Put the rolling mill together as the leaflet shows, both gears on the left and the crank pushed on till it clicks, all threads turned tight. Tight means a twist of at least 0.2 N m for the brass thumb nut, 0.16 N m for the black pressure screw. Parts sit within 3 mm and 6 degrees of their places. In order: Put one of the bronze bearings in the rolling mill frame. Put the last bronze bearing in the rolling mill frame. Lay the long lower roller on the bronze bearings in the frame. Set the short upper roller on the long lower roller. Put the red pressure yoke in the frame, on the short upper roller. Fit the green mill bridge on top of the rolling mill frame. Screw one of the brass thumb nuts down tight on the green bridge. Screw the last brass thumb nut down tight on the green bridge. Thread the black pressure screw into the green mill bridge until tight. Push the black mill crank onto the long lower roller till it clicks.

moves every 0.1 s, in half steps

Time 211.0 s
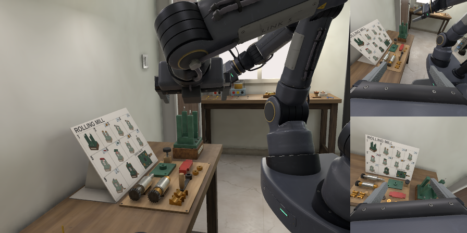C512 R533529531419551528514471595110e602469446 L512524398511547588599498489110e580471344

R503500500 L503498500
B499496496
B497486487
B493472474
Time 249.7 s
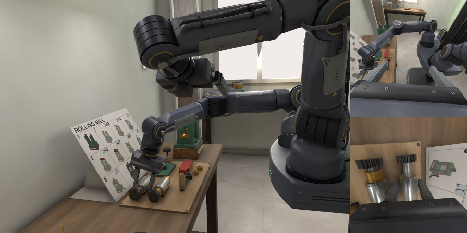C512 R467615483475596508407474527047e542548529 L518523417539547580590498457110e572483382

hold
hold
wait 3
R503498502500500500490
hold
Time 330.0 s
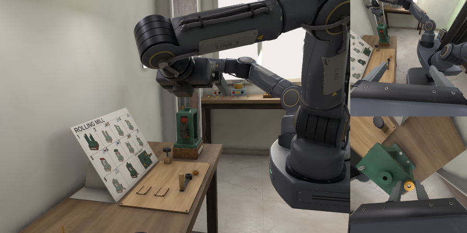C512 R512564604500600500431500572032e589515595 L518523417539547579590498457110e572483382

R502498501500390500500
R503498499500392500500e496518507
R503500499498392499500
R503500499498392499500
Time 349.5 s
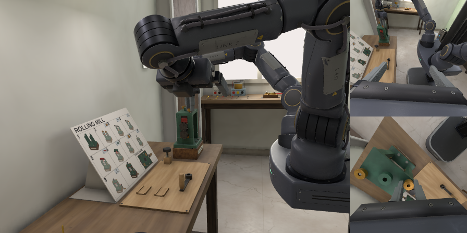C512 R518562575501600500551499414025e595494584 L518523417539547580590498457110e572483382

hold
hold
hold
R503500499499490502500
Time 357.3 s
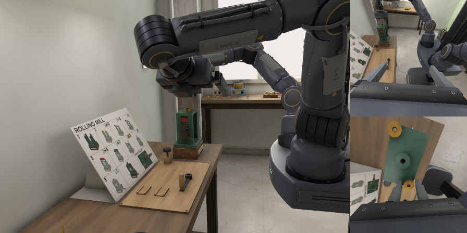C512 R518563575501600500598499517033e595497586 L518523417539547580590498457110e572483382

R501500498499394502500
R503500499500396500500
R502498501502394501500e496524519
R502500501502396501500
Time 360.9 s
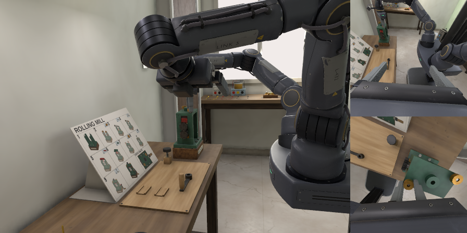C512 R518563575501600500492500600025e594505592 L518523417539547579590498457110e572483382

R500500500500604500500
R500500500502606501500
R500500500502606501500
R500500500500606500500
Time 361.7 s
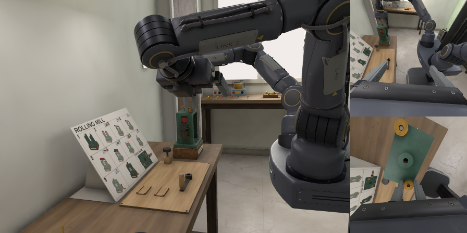C512 R518563575501600499600500508025e595497586 L518523417539547579590498457110e572483382

R500500500500608500500
R500500500500606500500
R500500500500606500500e498488487
R502500501500604500500
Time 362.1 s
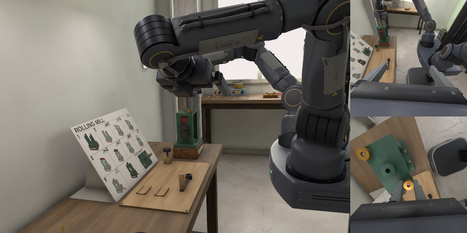C512 R518563575500600499575500434025e595493582 L518523417539547579590498457110e572483382

R502500501500578500500
R502500501500534500500
hold
hold
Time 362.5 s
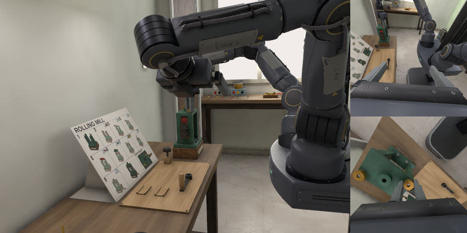C512 R517563575500600499548500412025e595491581 L518523417539547580590498457110e572483382

R502500501500500500510
R502500501500500500508
hold
hold
R503498499500490500500
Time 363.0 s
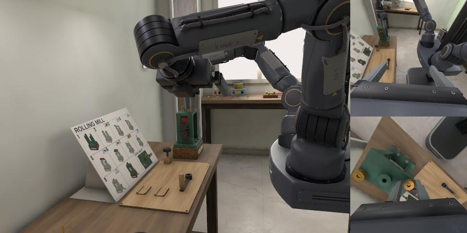C512 R517563575500600499548500412033e595491581 L518523417539547579590498457110e572483382

R503498499500452500500
R503500499500416500500
R502500501500398500500
R502498501500394500500e498522520
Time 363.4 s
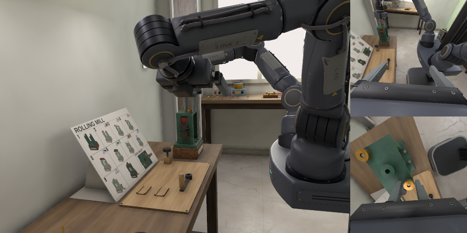C512 R517563575500600499586499448033e595493583 L518523417539547579590498457110e572483382

R503498499500394500500
R503500499500396500500
R503500499500396500500
R502498501499396502500
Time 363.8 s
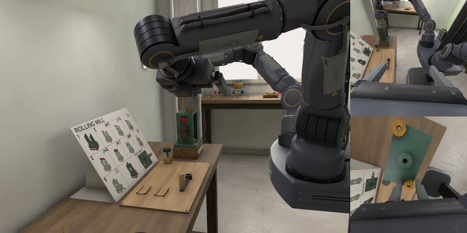C512 R517563575501600500597499524033e594497586 L518523417539547580590498457110e572483382

R502498501499394502500e499524518
R502498501502396501500
R503500499502394501500
R503500499500396500500
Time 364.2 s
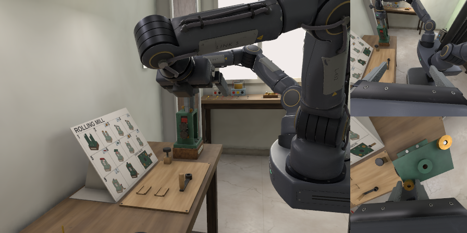C512 R517563575500600500551499586033e594502590 L518523417539547580590498457110e572483382

R503498499500396500500
R502500501500394500500e495526516
R502500501500394500500
R502500501500396500500
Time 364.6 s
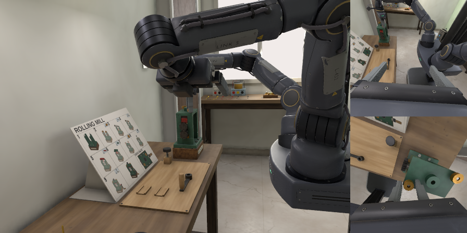C512 R517563575500600500476500597033e594506593 L518523417539547579590498457110e572483382

R503498499500394500500
R503498499499394502500
R502498501499396502500e495528513
R502498501500396500500
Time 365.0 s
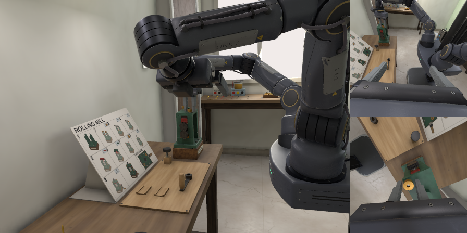C512 R517563575499600500415499552033e594511595 L518523417539547580590498457110e572483382

R500500500500394500500
R501500498500394500500
R503500499500394500500
R503498499502404501500
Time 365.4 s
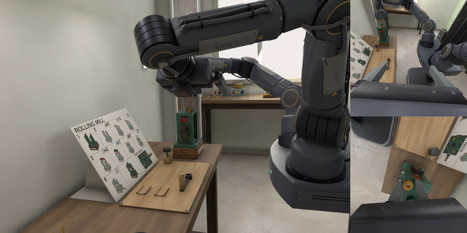C512 R517563575500600500403499477033e592515597 L518523417539547580590498457110e572483382

R503498499500442500500
R503498499500480500500
hold
R502500501500500500489
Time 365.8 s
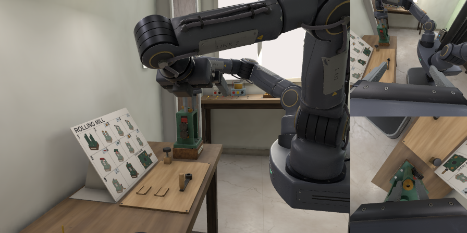C512 R517563575499600500412499452033e592516597 L518523417539547579590498457110e572483382

Re496508502
hold
R503498499
hold
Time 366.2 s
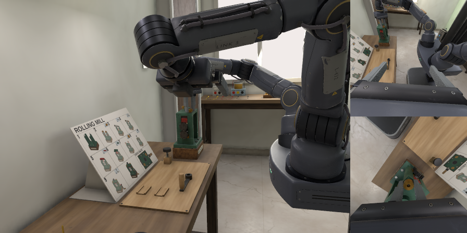C512 R517563575500600500412500452025e592517597 L518523417539547579590498457110e572483382

hold
R501498498499510502500
R501498498499548502495
R501498498500584500500
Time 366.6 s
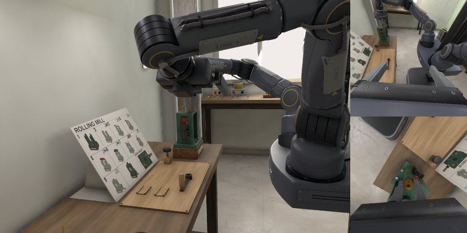C512 R518563575500600500406499466025e592516597 L518523417539547579590498457110e572483382

R501498498500602500500
R501498498500606500500e502484492
R501498498500608500500
R501498498500604500500
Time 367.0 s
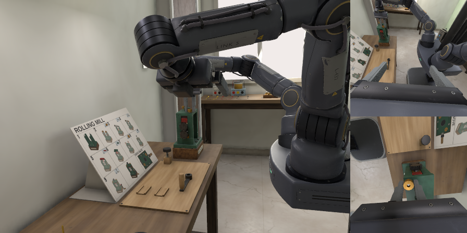C512 R518563575500600500409500541025e593512595 L518523417539547579590498457110e572483382

R499498497500606500500
R499498497500606500500e501484491
R498498499499606502500
R498498499499606502500
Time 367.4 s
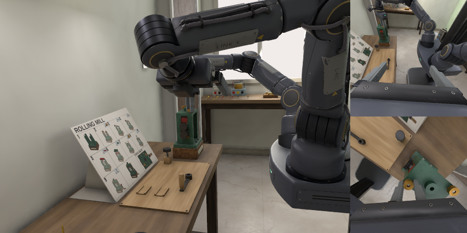C512 R518563575500600500464500593025e594507593 L518523417539547579590498457110e572483382

R498498499500608500500
R498498499500606500500
R498498499502606501500
R500498500502606501500e502484489
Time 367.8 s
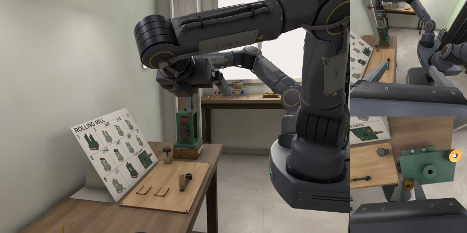C512 R518563575501600500542500591025e594502590 L518523417539547579590498457110e572483382

R500498500500604500500
R500498500500606500500
R500498500502604501500
R500498500502606501500
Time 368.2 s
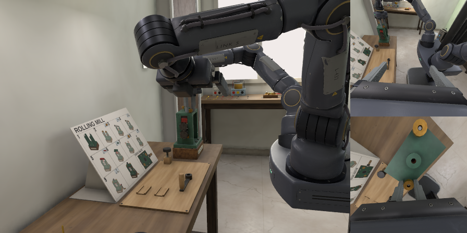C512 R518563575501600499593499536025e594498587 L518523417539547579590498457110e572483382

R500498500500608500500
R500498500500604500500e498486487
R500498500500604500500
R500498500500604500500
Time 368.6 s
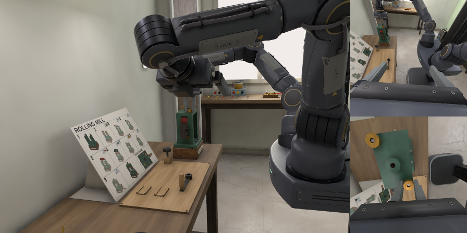C512 R518563575500600499592499460025e595494584 L518523417539547579590498457110e572483382

R502498501500608500500
R502498501500596500500
R502498501500558500500
hold
